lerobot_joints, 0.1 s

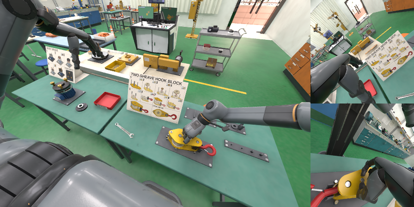R joints 95 43 -128 89 -20 52 56, 432 -45 870, 0 0 -100, -75 66 0, 7, tips 18 29 107, 25 63 108, 6 43 73, -13 40 64. L joints -16 79 59 124 91 -97 22, 405 451 1247, 0 0 -100, -100 0 0, 96, tips 17 13 122, 29 -106 123, 6 -107 125, -18 -107 121. Torso joints 682. Base. Camera 123 32 1437, 62 27 -73, 40 -92 0
{"right_j1.pos": 95.4, "right_j2.pos": 43.1, "right_j3.pos": -127.7, "right_j4.pos": 89.2, "right_j5.pos": -20.1, "right_j6.pos": 51.8, "right_j7.pos": 55.8, "right_grip.pos": 8, "right_thumb_x.pos": 17.7, "right_thumb_y.pos": 29.3, "right_thumb_z.pos": 107.0, "right_index_x.pos": 25.5, "right_index_y.pos": 63.1, "right_index_z.pos": 108.0, "right_middle_x.pos": 5.6, "right_middle_y.pos": 43.4, "right_middle_z.pos": 72.7, "right_ring_x.pos": -13.1, "right_ring_y.pos": 39.8, "right_ring_z.pos": 64.4, "left_j1.pos": -16.0, "left_j2.pos": 79.4, "left_j3.pos": 58.7, "left_j4.pos": 124.2, "left_j5.pos": 90.9, "left_j6.pos": -97.1, "left_j7.pos": 22.3, "left_grip.pos": 100, "left_thumb_x.pos": 16.9, "left_thumb_y.pos": 12.7, "left_thumb_z.pos": 121.9, "left_index_x.pos": 29.1, "left_index_y.pos": -106.0, "left_index_z.pos": 123.5, "left_middle_x.pos": 5.6, "left_middle_y.pos": -106.9, "left_middle_z.pos": 124.6, "left_ring_x.pos": -18.0, "left_ring_y.pos": -107.0, "left_ring_z.pos": 121.0, "t1.pos": 682.2, "forward.pos": 0.0, "left.pos": 0.0, "turn_left.pos": 0.0}

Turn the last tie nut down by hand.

{"right_j1.pos": 96.3, "right_j2.pos": 33.3, "right_j3.pos": -126.8, "right_j4.pos": 79.3, "right_j5.pos": -28.0, "right_j6.pos": 68.8, "right_j7.pos": 39.8, "right_grip.pos": 13, "right_thumb_x.pos": 17.4, "right_thumb_y.pos": 27.0, "right_thumb_z.pos": 108.2, "right_index_x.pos": 25.5, "right_index_y.pos": 66.0, "right_index_z.pos": 109.1, "right_middle_x.pos": 5.6, "right_middle_y.pos": 43.6, "right_middle_z.pos": 74.9, "right_ring_x.pos": -13.2, "right_ring_y.pos": 40.0, "right_ring_z.pos": 66.6, "left_j1.pos": -16.1, "left_j2.pos": 79.3, "left_j3.pos": 58.7, "left_j4.pos": 124.1, "left_j5.pos": 90.9, "left_j6.pos": -97.1, "left_j7.pos": 22.2, "left_grip.pos": 100, "left_thumb_x.pos": 16.9, "left_thumb_y.pos": 12.7, "left_thumb_z.pos": 121.9, "left_index_x.pos": 29.1, "left_index_y.pos": -106.0, "left_index_z.pos": 123.5, "left_middle_x.pos": 5.6, "left_middle_y.pos": -106.9, "left_middle_z.pos": 124.6, "left_ring_x.pos": -18.0, "left_ring_y.pos": -107.0, "left_ring_z.pos": 121.0, "t1.pos": 682.3, "forward.pos": 0.0, "left.pos": 0.0, "turn_left.pos": 0.0}
